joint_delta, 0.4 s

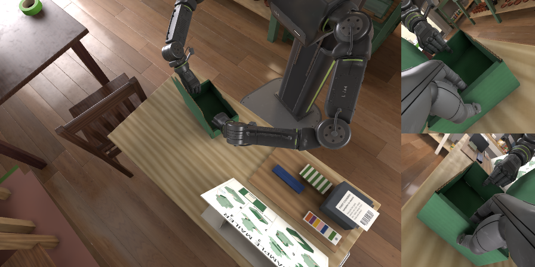R joints 58 41 -76 87 104 -56 -64, 487 -91 41, 0 11 -99, -7 99 11, 0, tips 13 30 104, 14 46 103, 5 39 50, -8 36 47, -18 35 43. L joints 55 45 -73 90 102 -57 -61, 479 115 43, 0 -9 -100, 2 100 -9, 4, tips 14 -27 104, 13 -49 104, 5 -37 53, -8 -35 49, -18 -34 44. Torso joints 731. Base. Camera 703 516 1071, -11 -38 -92, -85 52 -11

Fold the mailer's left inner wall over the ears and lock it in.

R493494497486501501491501t504533481i506474484m500499503r500500500l500500500 L493500508492517500482497t504466481i506526486m500500499r499499499l500499499 T499 B500500500
